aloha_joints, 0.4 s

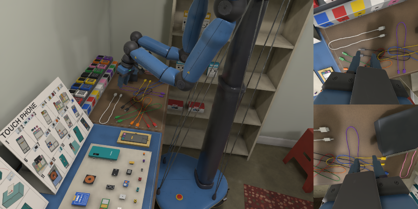R joints 20 -3 109 0 -107 -13, 394 -330 112, 0 0 -100, -12 -99 0, 40. L joints -37 13 96 0 -96 -2, 468 -77 155, 19 -15 -97, -63 -78 0, 33. Torso joints 831. Base. Camera 429 1074 792, -12 -82 -55, -99 9 8
[-0.643, 0.234, 1.678, 0.007, -1.667, -0.038, 0.35, 0.346, -0.049, 1.909, -0.004, -1.862, -0.232, 0.42, 0.831, 0.000, 0.000, 0.000]

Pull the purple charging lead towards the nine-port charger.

[-0.713, 0.108, 1.596, 0.291, -1.310, -0.637, 0.11, 0.248, -0.007, 1.844, 0.002, -1.839, -0.096, 0.18, 0.831, 0.000, 0.000, 0.000]
